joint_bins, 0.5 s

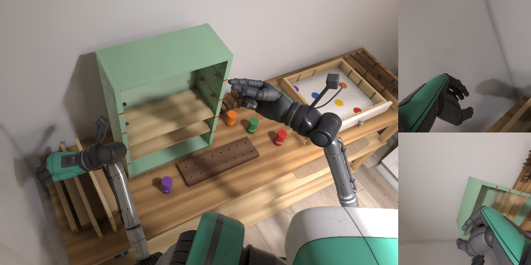R joints 51 -8 -41 102 48 -56 116, 399 261 596, -26 94 21, 83 32 -45, 9, tips 16 29 125, 15 64 125, 6 43 74, -10 40 66, -22 39 59. L joints -3 15 49 116 140 93 -116, 187 681 273, -3 42 -91, 49 -78 -38, 25, tips 15 -27 124, 21 -67 126, 4 -66 125, -13 -67 122, -28 -69 109. Torso joints 379. Base. Camera -131 236 1126, 57 10 -81, 30 -95 10

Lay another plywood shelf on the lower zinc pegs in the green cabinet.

128 128 128 128 128 128 128 25 128 128 128 128 128 128 128 128 128 128 128 128 128 128 128 205 119 151 80 103 146 94 67 128 128 128 128 128 128 128 128 128 128 128 128 128 128 128 128 128 128 128
